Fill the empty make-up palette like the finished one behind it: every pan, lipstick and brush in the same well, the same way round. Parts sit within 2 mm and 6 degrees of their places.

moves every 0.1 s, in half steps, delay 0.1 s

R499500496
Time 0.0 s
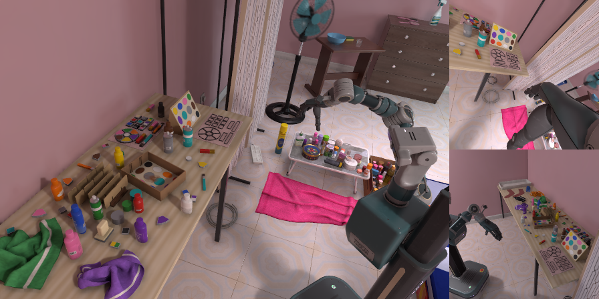C538 R606678543500600500447500585096t515488623i521606624m504606625r487607622l472604602e695660537

Rm500498500
Ri498500500m500481499r500489501l500498501
R499498498i496500500m500456485r500458494l502476507
Ri495500500m502446462r502437467l506446496
Rm502461457r503451448l507440468
Ri498500500m502484470l505463455
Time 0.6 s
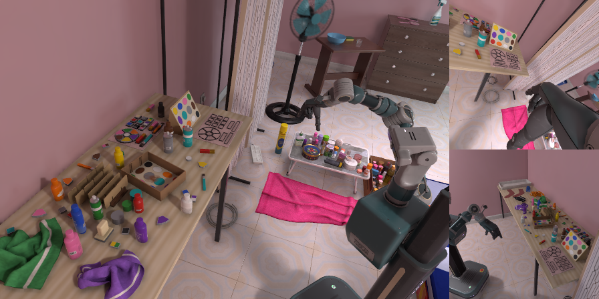C538 R606678543500600500447500585076t515488623i517605624m505552598r489549601l476560605e694660537

Rl501490466
Rm500499494
Rm500500496r500500498l500502495
R499496496m500500497r500501496l501501497
R499490496r500501496e501492502
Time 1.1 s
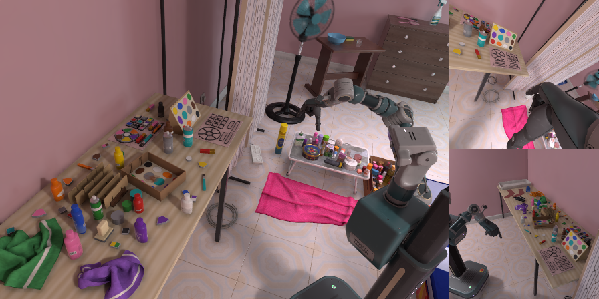C538 R606678543500600500447500585072t515488623i515606624m506544575r490539569l478539561e694660537

R501480496r500500498l500500499e503482501
R501470496r500500499e503472501
R499462498e500464500
R499452498e500456500
R499444496e499452498
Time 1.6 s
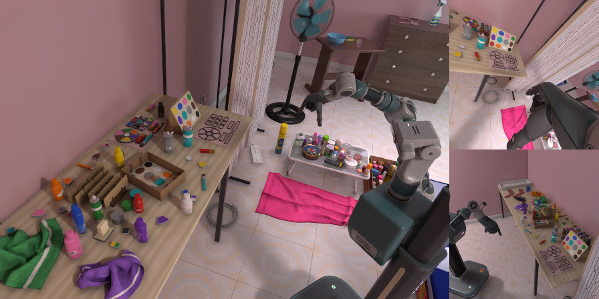C538 R606671543500600500447500585072t515488623i515606624m506544574r490540566l479539560e694655537

R499446496e497454499
R499452496e498458501
R499456498e501458502
R499456498e503456501
R499454498e503456501
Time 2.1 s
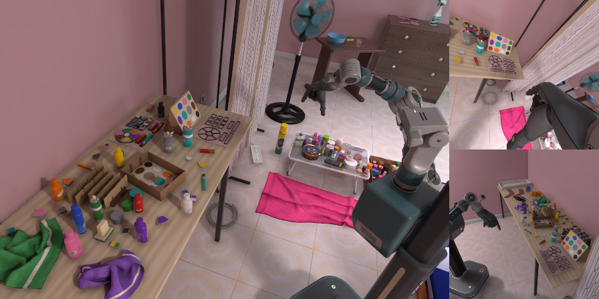C538 R606658543500600500447500585072t515488623i515606624m506544574r490540566l479539560e694643537

R499454496e500456500
R499456496e501458502
R499454496e501458502
R499452496e501456502
R501452496e500454500
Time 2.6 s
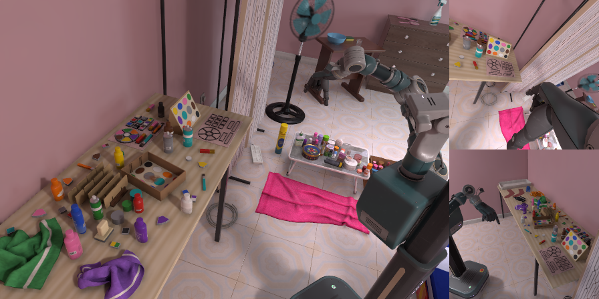C538 R606646543500600500447500585072t515488623i515606624m506544574r490540566l479539560e694631537

R501456496e503456501
R499456498e503456501
R499454498e501456502
R499450496e500454500
R499452496e500456500
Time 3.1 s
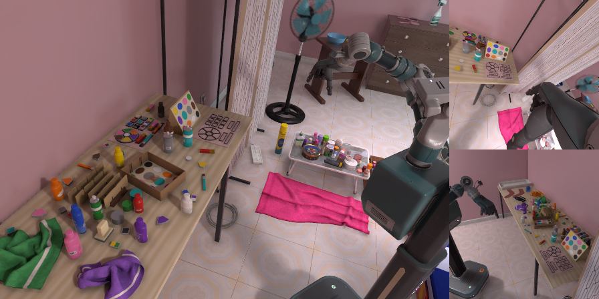C538 R606635543500600500447500585072t515488623i515606624m506544574r490540566l479539560e694619537

R499456496e500458500
R499456496e501460502
R499454496e501458502
R499454496e501456502
R499456496e503456501
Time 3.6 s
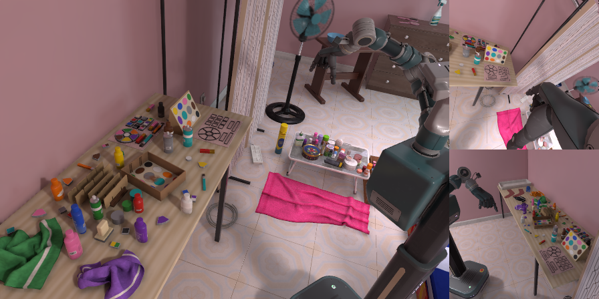C538 R606623543500600500447500585072t515488623i515606624m506544574r490540566l479539560e694608537

R501460496e503458501
R501466497e503462503
R499476498e503474503
R499486496
R499496496
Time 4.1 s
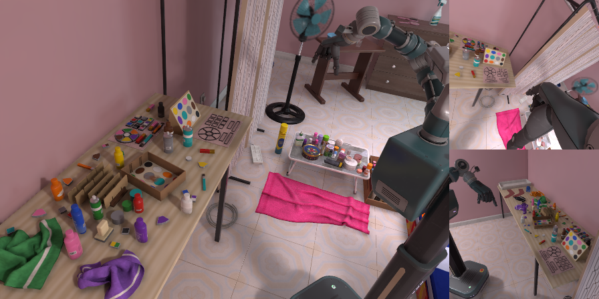C538 R606615543500600500447500585072t515488623i515606624m506544574r490540566l479539560e695598537

hold
hold
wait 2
R497504497500498500500
R492514496501494497500
R489526497501492496500e491520511
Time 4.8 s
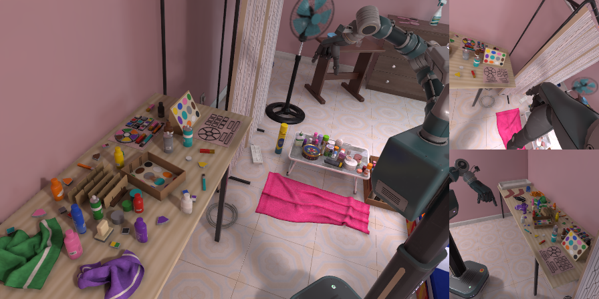C538 R606615543500600500446500584072t515488623i515606624m506544574r490540566l479539560e694597537

R486536496500488494500e487534517
R482548496500484494500e484544520
R479558494500480494500e482552521
R476566491500478494500e480562523
R475574489498476494500e478570522
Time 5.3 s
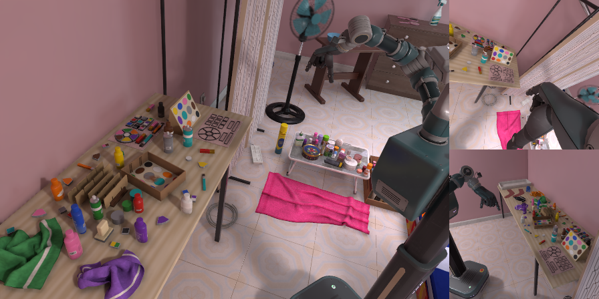C538 R602625543505600500437503578072t515488623i515606624m506544574r490540566l479539560e691606541

R476582485498472494500e480582521
R477588482498470494500e483588518
R479592480498470494500e482596515
R479594475497470497500e484604509
R482596472497470499500
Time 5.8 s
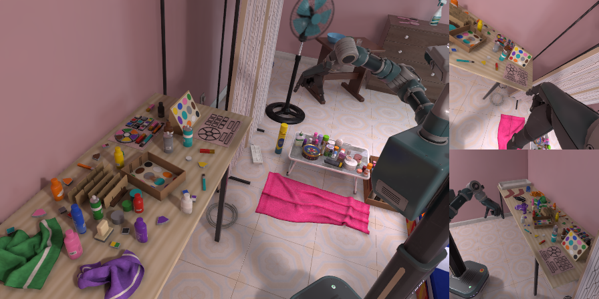C538 R596646541510600501421508560072t515488623i515606624m506544574r490540566l479539560e686626546

R485594469496470501500e492612496
R489592468497472503500e494620489
R491592467497474503500e496624480
R496586468497476505500e504610475
R501582466497478505500e508608468
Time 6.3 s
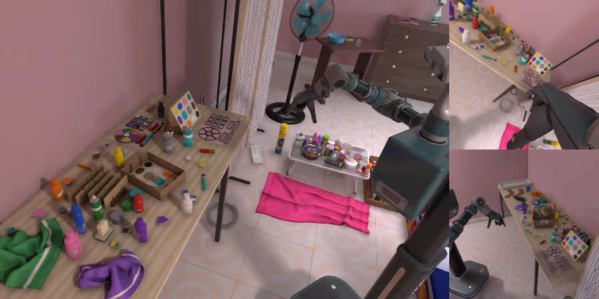C538 R593670534509600500408508538072t515488623i515606624m506544574r490540566l479539560e684654545

R504576469497482505500e513602464
R506570468500484506500e516594459
R507566470500486506500e517586456
R510558473500488506500e521578455
R511552477499492504500e519568456
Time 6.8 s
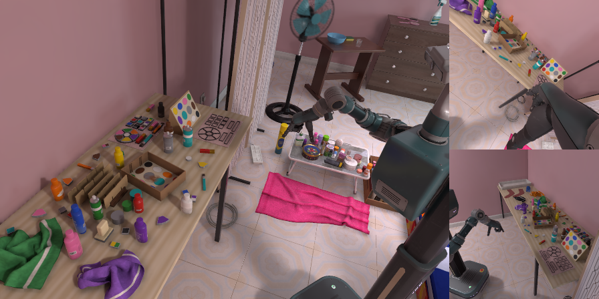C538 R594690527504600500403504523072t515488623i515606624m506544574r490540566l479539560e687679535

R513546481499494504500e520558458
R513540481499494503500e518550460
R511534484501496502500e516540465
R510526486501498502500e514530472
R507518489501498502500e510522480
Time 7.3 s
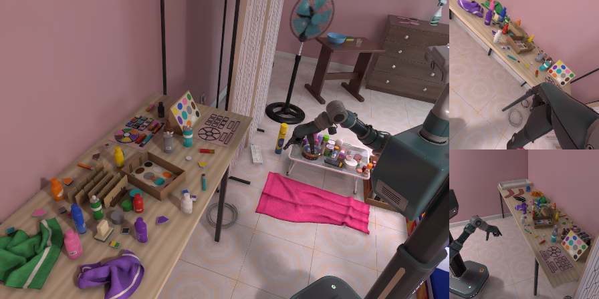C538 R597701522501600499401501517072t515488623i515606624m506544574r490540566l479539560e691694525

R504510494e506514487
R501506496
hold
hold
hold
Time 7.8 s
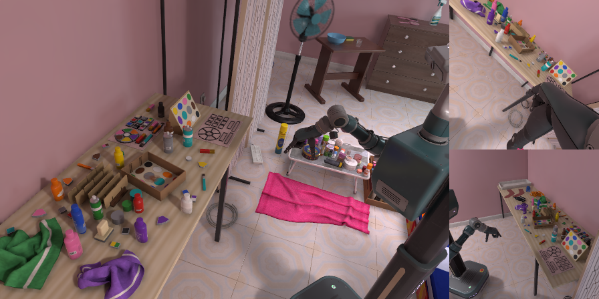C538 R598704521500600500401500516072t515488623i515606624m506544574r490540566l479539560e693697522

hold
hold
R501498496
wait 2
R499496496
R499484496t500506502i500495502
R501478497500504500500t500511502i500489502
R508502497502516499500t500511501i500489501
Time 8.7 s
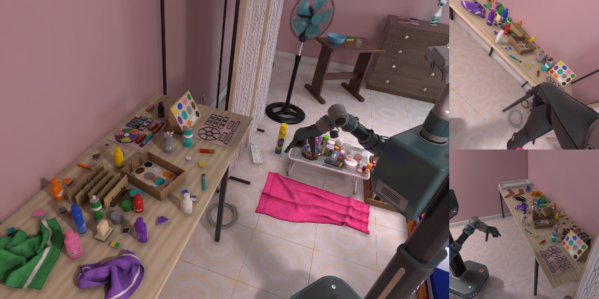C538 R598702521500600500401500516067t515491624i515602625m506544574r490540566l479539560e692697522

R515536495502528499500t500511500i500488500
R518558492500532500500t500509499i500490499
R517560494500530500500t500510500i500489500
R513552496500524500500t500511500i500488500
R509540497500520500500t500511500i500488500
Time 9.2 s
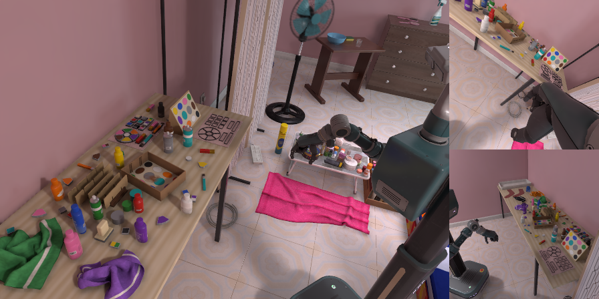C538 R602712520500600500408500538040t515508625i515583625m506544574r490540566l479539560e697701517

R505522496t500510500i500489500
Rt500509500i500495500
Rt500504500
Rt500506499i500491499m500500499r500500499l500500499
Rt500501500i500498500m501500500r499500500l501500500
